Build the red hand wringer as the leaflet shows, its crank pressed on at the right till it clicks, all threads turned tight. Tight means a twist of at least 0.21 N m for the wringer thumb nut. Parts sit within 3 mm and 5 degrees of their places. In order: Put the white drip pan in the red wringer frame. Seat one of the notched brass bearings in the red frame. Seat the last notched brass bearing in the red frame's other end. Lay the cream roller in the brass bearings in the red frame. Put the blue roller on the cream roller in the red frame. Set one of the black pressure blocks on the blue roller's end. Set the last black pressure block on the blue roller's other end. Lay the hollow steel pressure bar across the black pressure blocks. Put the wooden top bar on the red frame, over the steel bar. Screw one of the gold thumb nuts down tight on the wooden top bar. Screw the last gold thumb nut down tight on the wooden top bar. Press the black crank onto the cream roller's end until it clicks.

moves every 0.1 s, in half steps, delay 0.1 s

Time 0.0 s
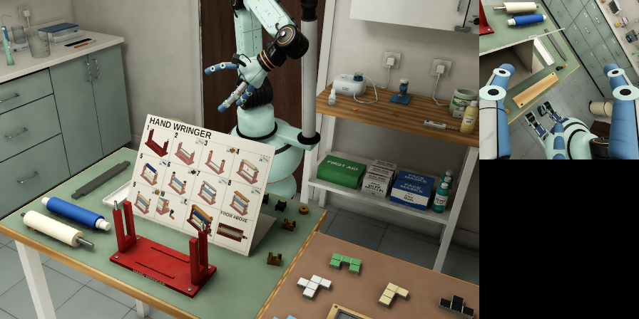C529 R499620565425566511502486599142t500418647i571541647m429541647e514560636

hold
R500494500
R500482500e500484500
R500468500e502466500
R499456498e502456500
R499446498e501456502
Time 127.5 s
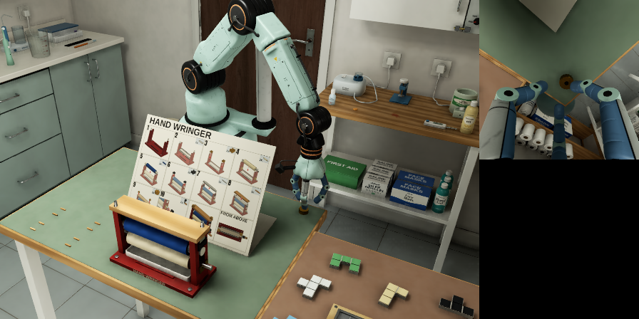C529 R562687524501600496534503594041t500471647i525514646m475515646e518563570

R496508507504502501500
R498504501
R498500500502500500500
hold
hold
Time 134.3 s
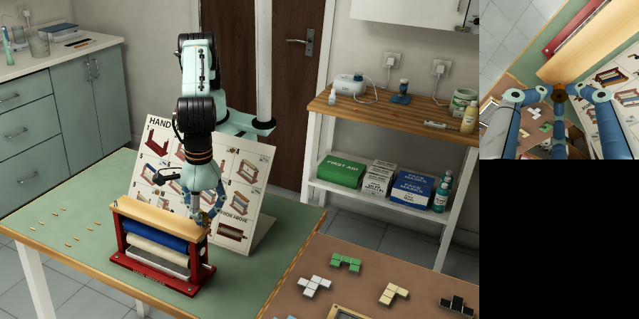C529 R491652457502600500518500598023t500481646i517510645m483510646e482584543

R500514500
R500512500500506500500
R500506500502546500500
R500502500502586500500
R500502500502604500500
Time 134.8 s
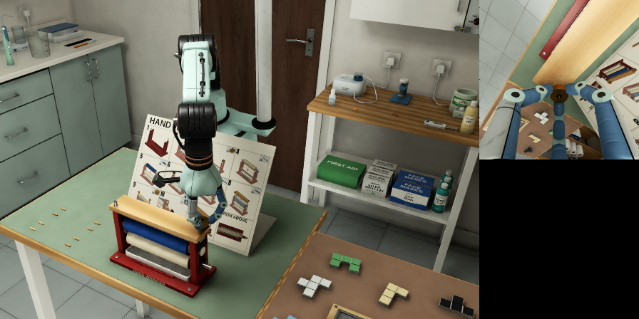C529 R491655457502600500541499591023t500481646i517509645m483510646e483584543

R500502500502608500500
R500502500502610500500
R500502500500608500500
R500502500500608500500
R500502500502608500500
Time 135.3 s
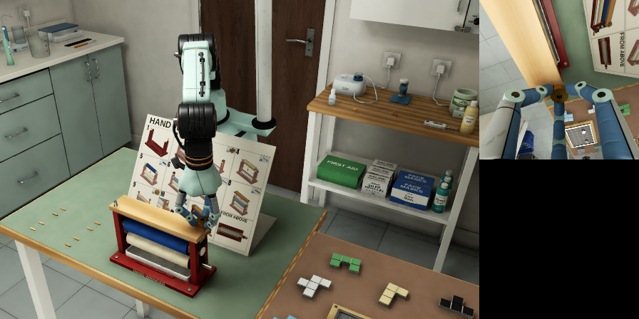C529 R490655457502600499599498513023t500481646i517509645m483510646e482584543

R500502500502608500500
R500502500502608500500
R500502500502610500500
R500502498502608500500
R500502498500608500500
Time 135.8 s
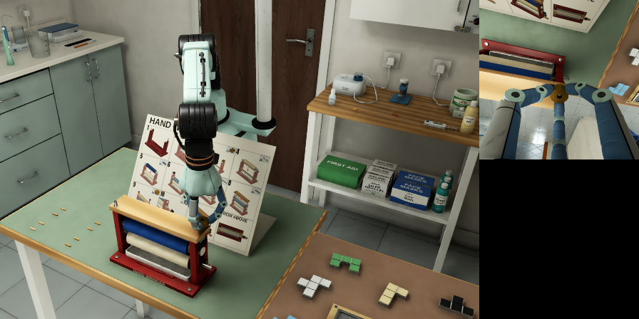C529 R490655457501600500562499421023t500481646i517509645m483510645e483584543

R500500500500608500500
R500500500500610500500
R500502498502608500500
R500500498500608500500
R500500498500610500500
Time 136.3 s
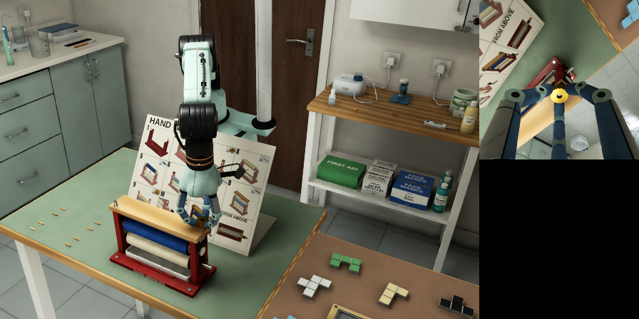C529 R491655457501600500465501406023t500481646i517509645m483510645e483585543

R500502500500608500500
R500500500500608500500
R500500500500608500500
R500500498502608500500
R500500498502610500500
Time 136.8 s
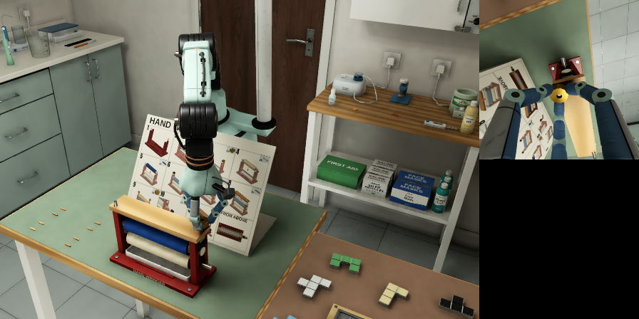C529 R491655457501600500402501482023t500481646i517509645m483510645e483584543

R500500500500610500500
R500500500500608500500
R500500500500608500500m512490493
R500500500500610500500
R500500500502602500500
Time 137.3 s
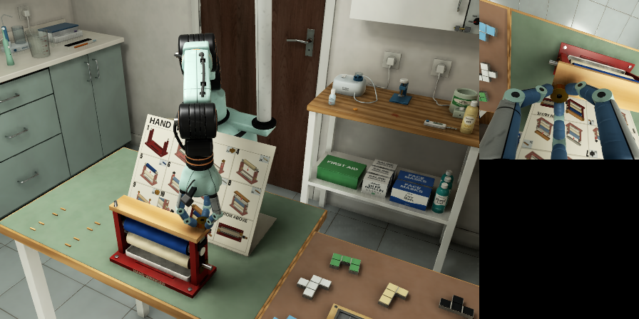C529 R491655457501600500434501575023t500481646i517509645m483510645e483584543

R500500500502564500500
hold
R500500500
hold
R500500500500500500500t500508496i490495495m510493495
R500500500500504500500t500503499i496498499m503498499
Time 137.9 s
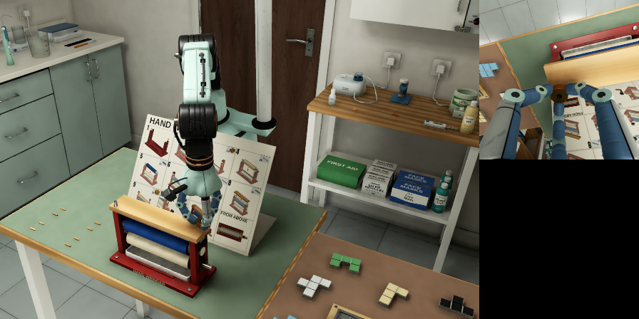C529 R491655457501600500467500594023t500481646i517509645m483509645e483585543

R498498500500506500500t500499500i501500500m499500500
Rt500497500i503502500m497501500
hold
hold
R500500500500492500500i500501500
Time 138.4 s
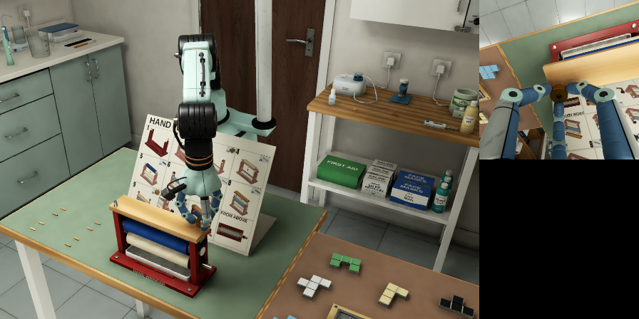C529 R490655457501600500470500595029t500478646i520511645m480511646e483585543

R500500500500454500500i499500500
R500500500498414500500
R500500500498396500500
R500500500500392500500
R500500500500390500500t500498500i501501500m499501500
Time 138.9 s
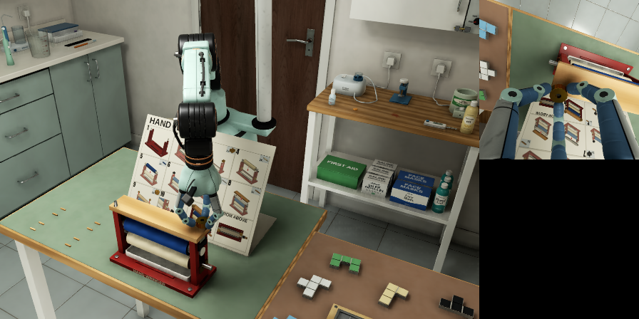C529 R490655457501600500418501558029t500477646i519511645m480511646e483584543

R500500500498390500500
R500500500498390500500i502501501
R500500500500392500500t500499501m499501501
R500500500500390500500i501501501
R500500500498390500500
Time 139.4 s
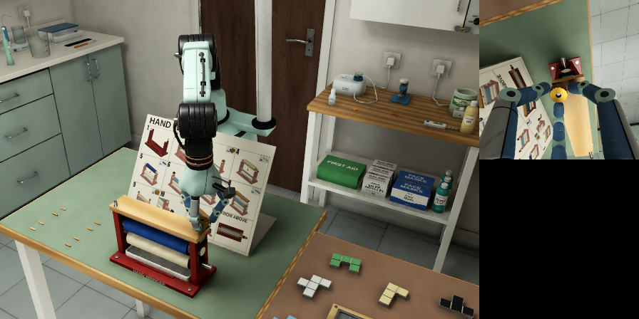C529 R490655457501600500409501459033t500475646i521512646m478512646e483584543

R500500500498392500500
R500500500500390500500
R500500500500390500500
R500500500500392500500
R500500500500390500500
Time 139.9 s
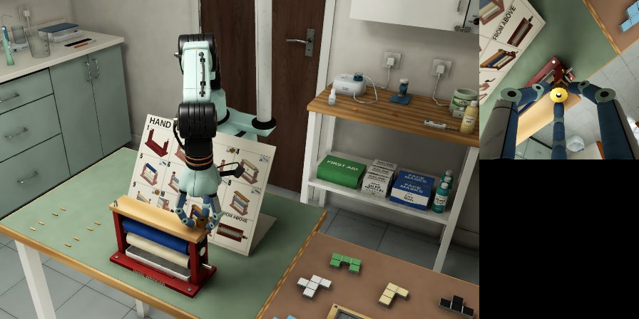C529 R490655457501600500489500401034t500475647i521513646m478512647e483584543

R500502500500390500500
R500500500498390500500
R500500500498392500500
R500500500500392500500
R500500500500390500500
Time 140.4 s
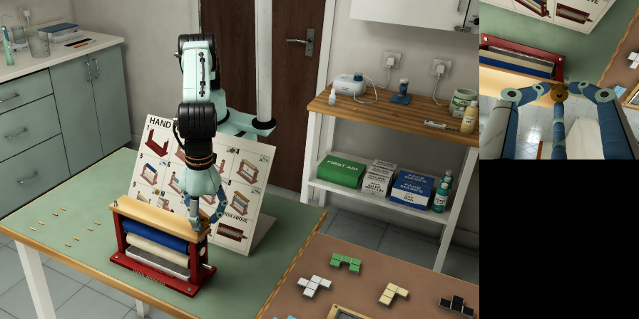C529 R490655457501600500580499440034t500475647i521513646m478512647e483584543

R500500500498390500500
R500500500498392500500
R500500500498392500500
R500500500500390500500
R500500500500390500500
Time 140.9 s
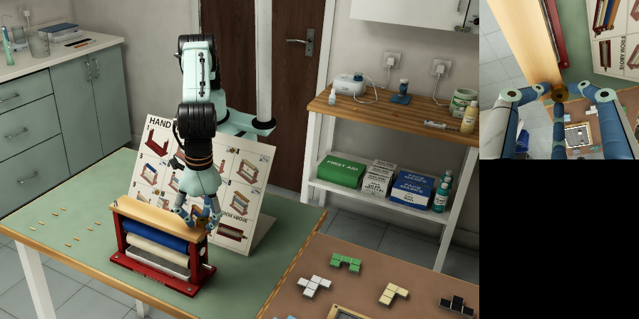C529 R490655457502600500592499539034t500475647i521513646m478512647e482584543

R500500500498392500500
R500500500498390500500
R500500500498398500500t500505500i496498500m505498500
R500500500498440500500
R500498500500490500500t500505500i496497500m505498500
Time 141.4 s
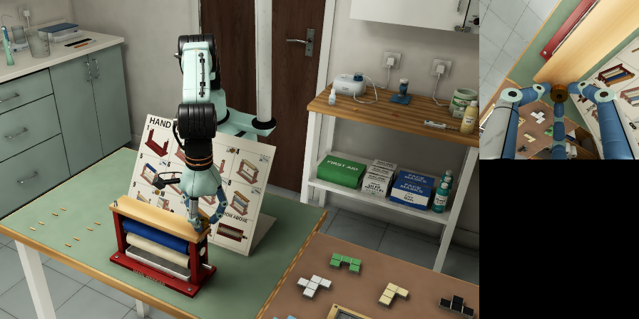C529 R490655457502600500521500598030t500477647i520512647m480512647e483585543

R500500500502546500500t500505500i496497500m502499500
R500500500502588500500t500501500i496497500m500500499
R500500500500606500500t500504498i495498498m506496497
R500500500500608500500t500508496i489496495m511492495
R500500500502608500500t500512494i485494491m515490492
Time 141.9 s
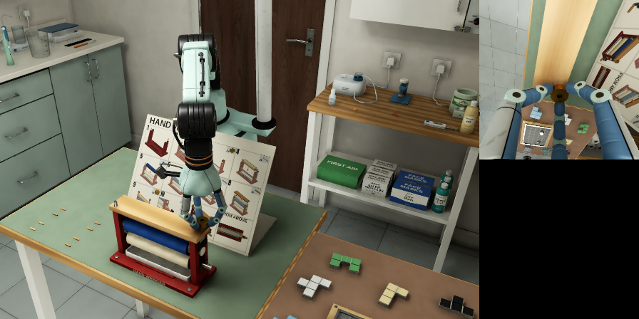C529 R490655457502600500574499567025t500480647i518509647m482511647e482584543

R500500500502610500500t500511495i485494492m514490493
R500500500502608500500
R500498500502608500500
R500498498500608500500
R500498498500608500500
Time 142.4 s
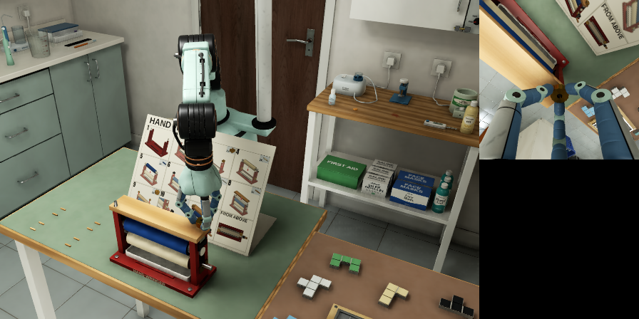C529 R490655457501600500596499470023t500481646i518509646m483510646e483585543

R500498500502608500500
R500498498502608500500
R500498498500608500500
R500498500500610500500
R500498500502610500500i485496493m512492494
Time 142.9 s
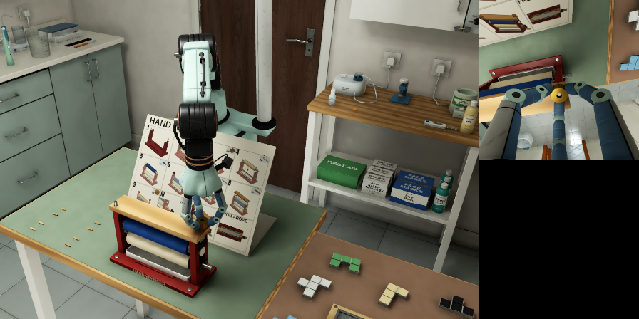C529 R490655457501600500524499403023t500481646i518509646m483510646e483584543

R500498498502610500500
R499498498500610500500
R498498500500608500500
R498498500500610500500
R498498500500610500500
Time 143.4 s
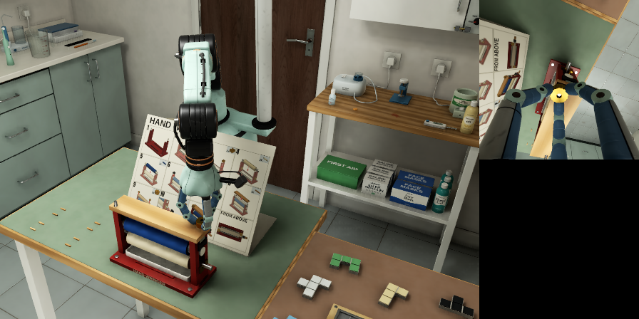C529 R491655457501600500429501430023t500481646i517509646m483510646e483585543

R498498500500608500500
R498498500500608500500
R498498500500610500500
R498498500500608500500
R500498500502608500500
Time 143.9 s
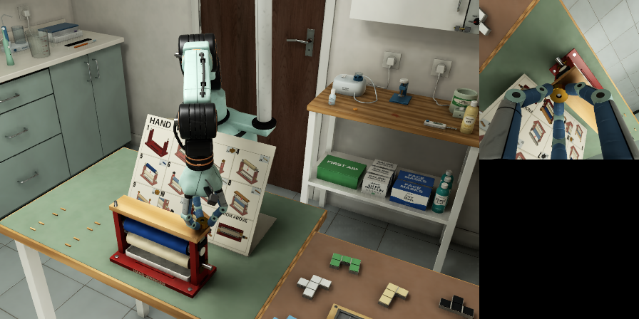C529 R491655457501600500403501525023t500481646i517509646m482509647e483584543

R500498500502608500500
R500498500500610500500
R500498500500602500500
R500498500500562500500
R500498500500522500500
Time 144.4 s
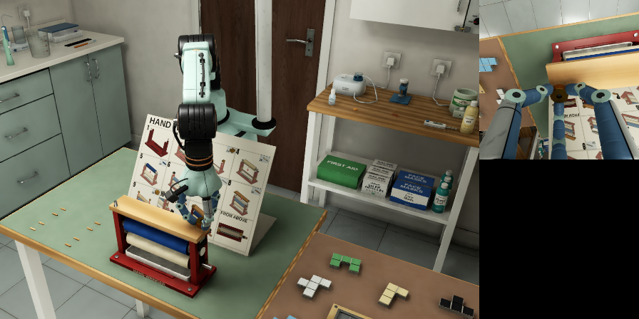C529 R490655457502600500465501594023t500481646i517510646m482510647e483585543

hold
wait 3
R500496502
hold
Rm514492493
hold
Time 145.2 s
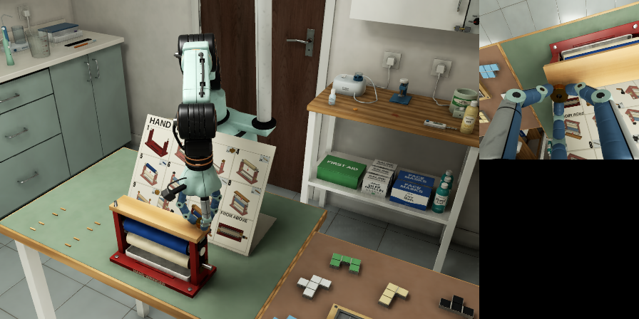C529 R490655457502600500469501595023t500481646i516510646m482510647e482584543

hold
R500496500500504500500t500505498i493497497m507496497
R500498500500506500500t500499500i499500500m501500500
Rt500498500i502501500m498501500
Rt500496500i503502500m496502500
Rt500496500i503502500
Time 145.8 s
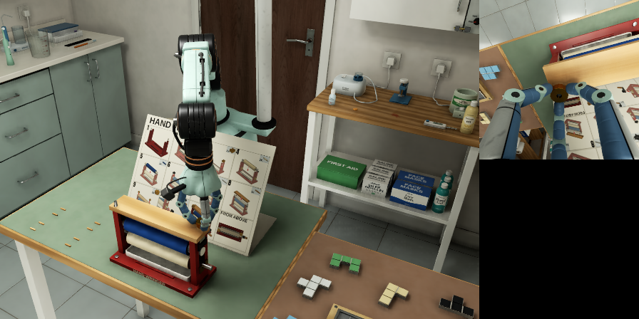C529 R490655457502600500471501596027t500479647i518511647m481511647e482584543

R500500500500494500500
R500500500500454500500
R500500500500412500500t500499500
R500502500498394500500i501500500
R500500500498392500500
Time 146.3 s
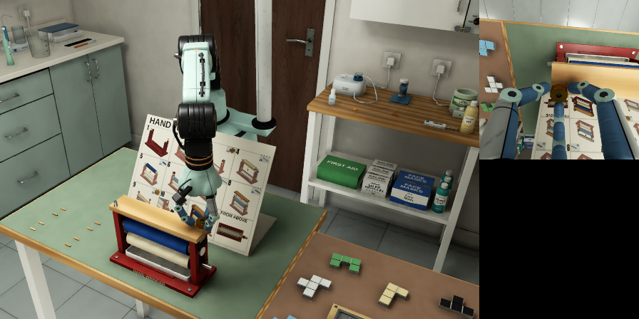C529 R490655457502600500433501574033t500475647i521512647m478512647e483585543

R500498500498392500500
R500500500498390500500
R500500500498388500500
R500500500500390500500
R500500500500390500500
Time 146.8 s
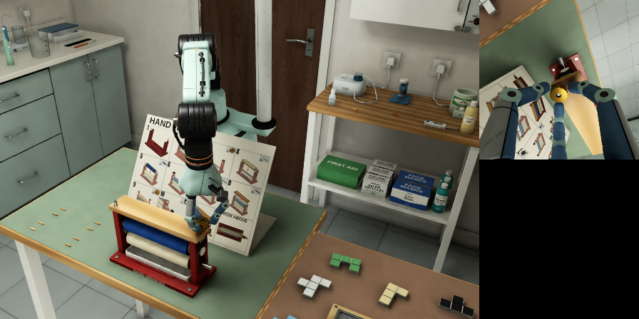C529 R490655457502600500402502480034t500475647i522512647m478512647e483584543

R500502500498390500500
R500500500498392500500
R500500502498390500500
R500500500500390500500
R500500500500390500500
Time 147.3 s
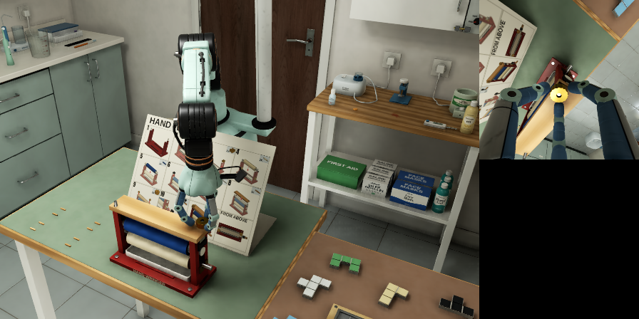C529 R490655457502600500468500405034t500475647i522512647m478512647e483584543

R500500500498390500500
R500498500498392500500
R500500500500390500500
R500502500500388500500
R500500500498390500500
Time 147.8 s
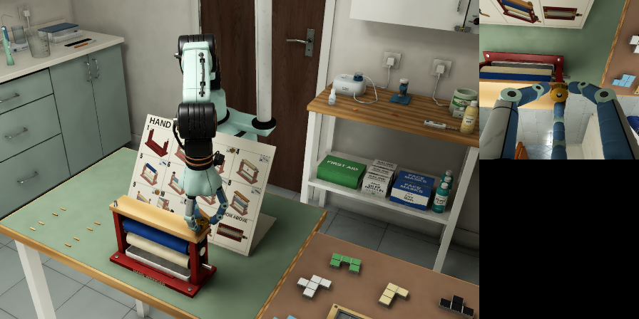C529 R491655457502600500566499425034t500475647i522512647m478512647e483585543

R500498500498390500500
R500500500498392500500
R500502500498390500500
R500500500498390500500
R500500500498390500500
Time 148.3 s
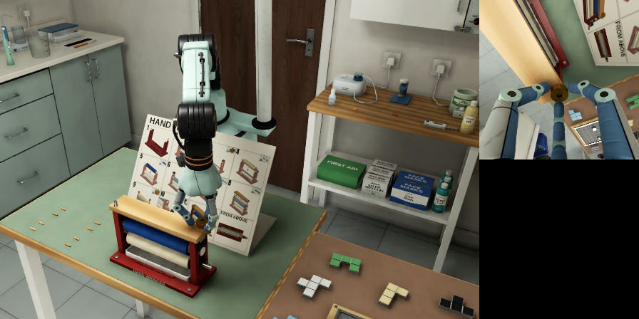C529 R490655457502600500598498518034t500475647i522512647m478512647e482584543

R500500500498390501500
R500500500500392502500
R500498500500390500500
R500500500498396500500t500505500i495498500m506497500
R500500500498440500500
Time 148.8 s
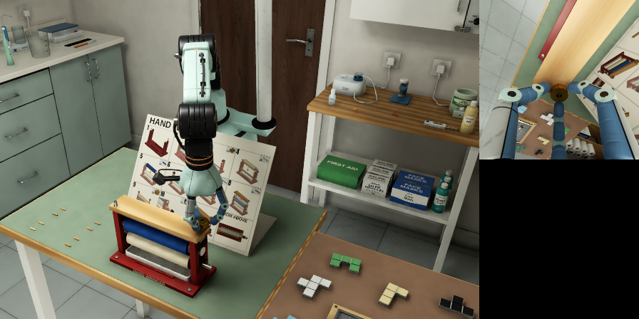C529 R490655457501600500535499594034t500475647i521512647m478512647e483585543

R500500500500490500500t500505500i495497500
R500500500502546500500t500505500i495497500
R500500500502588500500t500503499i496498498m505497498
R500500500500606500500t500507497i491496495m510493495
R500502500500608500500t500511495i486493492m515490492
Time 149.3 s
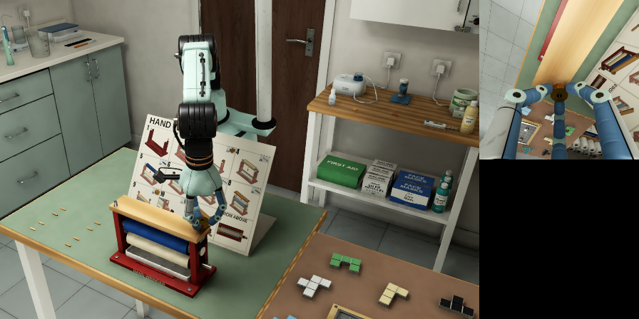C529 R491655457501600500559499581025t500480647i518510647m483511648e483585543

R500500500502608500500t500511494i485493492
R500500500502610500500
R500500500502608500500t500510495
R500498500500608500500
R500498500500610500500
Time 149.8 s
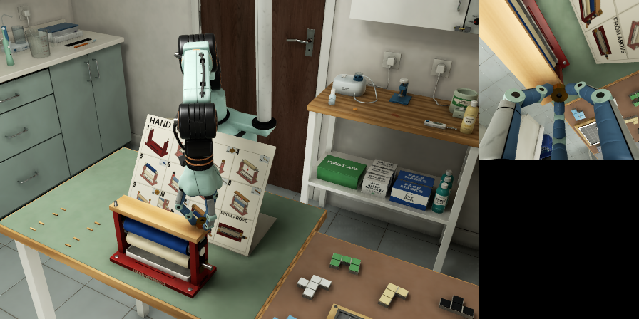C529 R491655457501600500600499491023t500481646i517510646m483510647e483584543

R500498500502610500500
R500498500502608500500
R500498500502608500500
R500498500500608500500
R500498500500608500500
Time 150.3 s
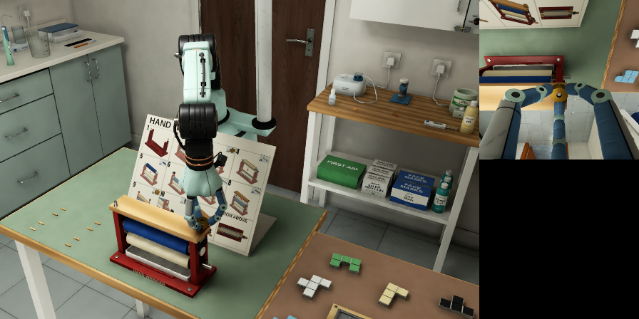C529 R491655457501600500543500410023t500480646i517509646m484510647e483584543

R500498500502608500500
R500498500502608499500
R500498500500608500500
R500498500500608500500i486495493m513490492
R500498500500610500500
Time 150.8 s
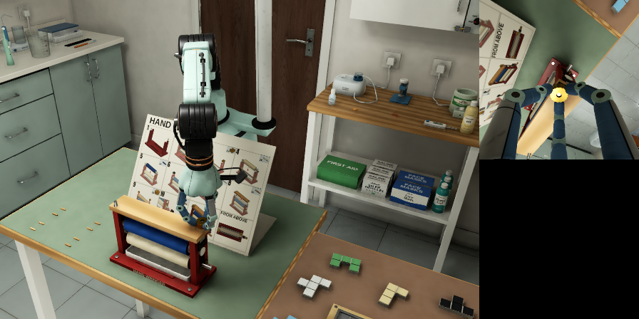C529 R491655457501600500445500416023t500480646i517509646m483510647e483584543

R500498500502610500500
R500498500502608500500
R500498500500610500500
R500498500500608500500
R500498500500610500500
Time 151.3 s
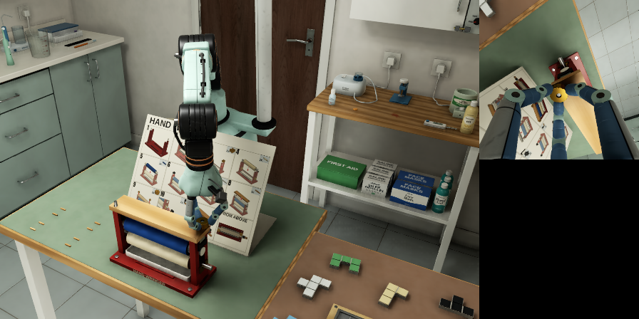C529 R491655457501600500400501504023t500480646i516510646m483509647e483585543

R500498500500610500500
R500498500500610500500
R500498500502608500500i487493494m515492492
R500498500502600500500
R500498500500562500500
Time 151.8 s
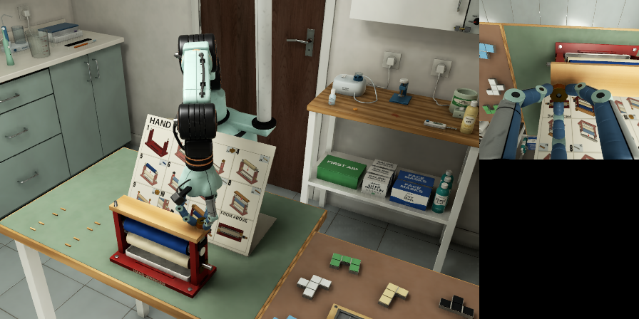C529 R490655457501600500452501588023t500480646i516510646m483509647e483585543

R500496500500522500500
hold
R500498500
Rt500508497i490495496m511493495
R500498500500502500500t500503499i496498499m504498499
R500500500500506500500t500499500i501501500m499501500
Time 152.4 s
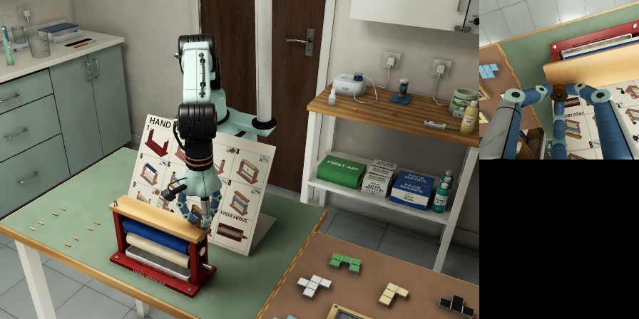C529 R491655457501600500469500595023t500480646i517510646m483510647e483585543

Rt500497500i503502500m497501500
Rt500496499i503502499m496502499
Rt500497500
R500500500500492500500i502501500
R500500500500454500500
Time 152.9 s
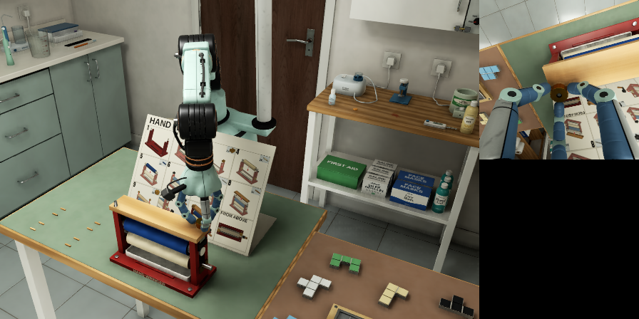C529 R491655457501600500471500596032t500476646i520512646m479512646e483585543

R500500500498412500500t500499500
R500500500498394500500
R500500500498392500500
R500500500500392500500i501500500
R500500500500390500500
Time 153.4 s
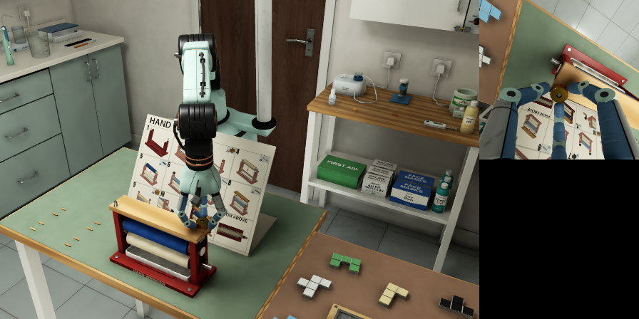C529 R491655457501600500409501541034t500475646i521512646m478513646e483584543

R500500500498390500500
R500500500498392500500
R500500500498390500500
R500500500500390500500
R500500500500392500500
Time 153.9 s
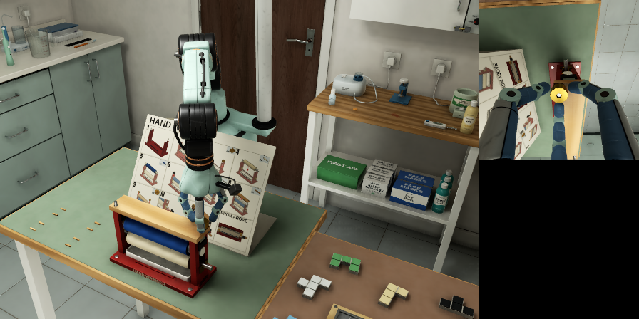C529 R491655457501600499419501441034t500475646i522512646m478513646e483584543

R500500500500392500500
R500500500498390500500
R500500500498390500500
R500500500500392500500
R500500500500390500500
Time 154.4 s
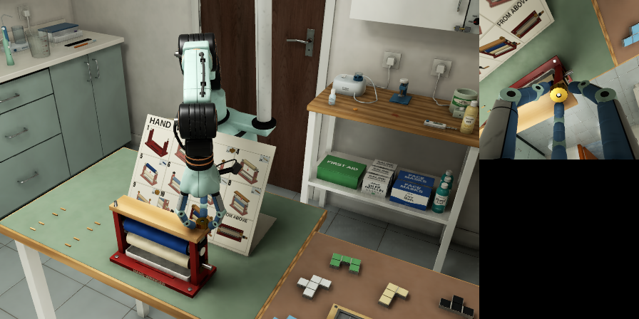C529 R491655457501600499509499400034t500475646i522512646m478513646e483584543

R500500500500390500500
R498500500498390500500
R500500500498390500500
R500500500498390500500
R500500500500390500500
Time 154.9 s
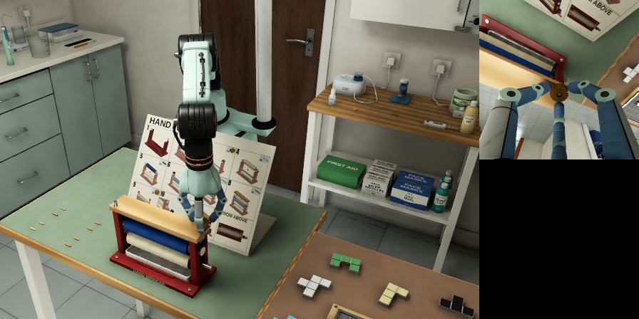C529 R491655457502600500590498457034t500475646i522512646m478513646e483584543

R500500500500390500500
R500500500498392500500
R500500500498390500500
R500500500498390500500
R500500500498388500500
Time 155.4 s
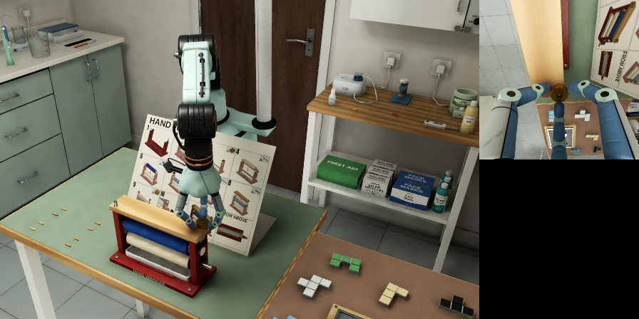C529 R490655457502600500582499557034t500475646i522512646m478513646e482585543

R500500500498390500500
R500500500498398500500t500505500i495497500m505497500
R500500500500440500500t500501500i498499500m502499500
R500500500500490502500t500505499i493496498m506496498
R500500500500546502500t500504500i496498500m504498500
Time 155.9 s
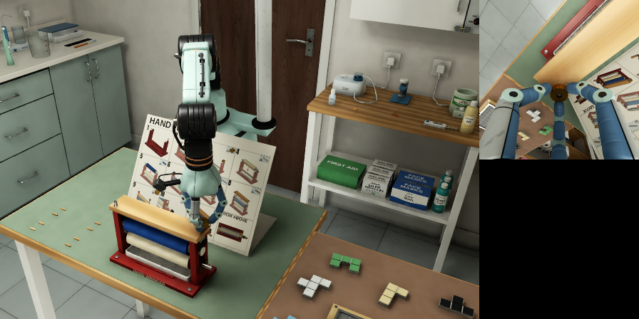C529 R490655457502600500518500598028t500477646i519511646m481511646e482585543

R500498500500588500500i499500500m501499500
R500500500502606500500t500499500i498500500m501499500
R500500500502610500500t500504497i492497496m506495496
R500500500500610500500t500508496i487494494m512492494
R500500500500608500500t500510496i486493493m513491493
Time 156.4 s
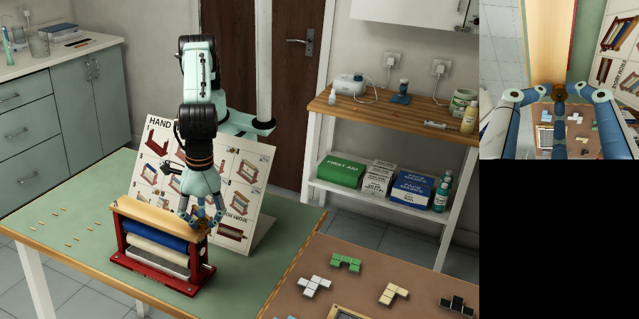C529 R491655457501600500586499550025t500480646i518510646m483511646e483585543

R500498500502608500500m512492494
R500498500502608500500
R500498500500608500500
R500498500500610500500
R500498500500610500500
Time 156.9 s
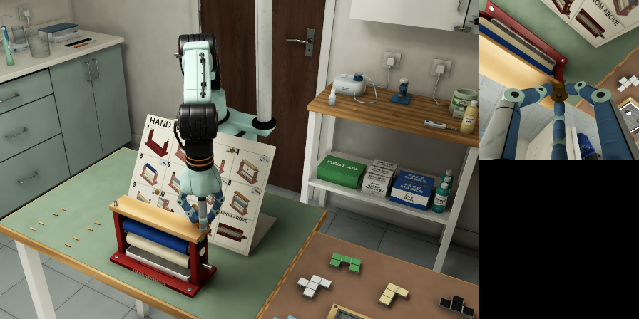C529 R491656457501600500588499453023t500480646i518509646m483510646e483584543

R500498500502610500500
R500498500502610499500
R500498500500610498500
R500498500500608500500
R500498500502608500500
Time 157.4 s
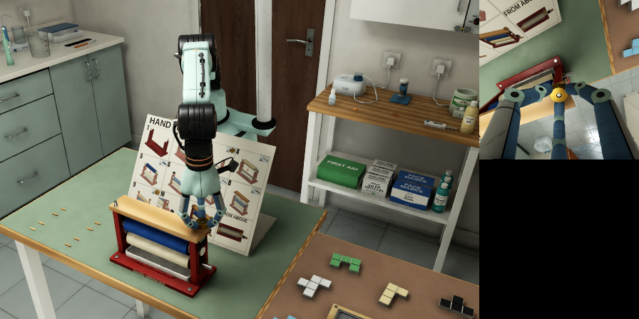C529 R491656457502600500503500400023t500480646i517509646m483510646e483584543

R500498500502608500500
R500498500500608500500
R500498500500608500500
R500498500502610500500
R500498500502608500500
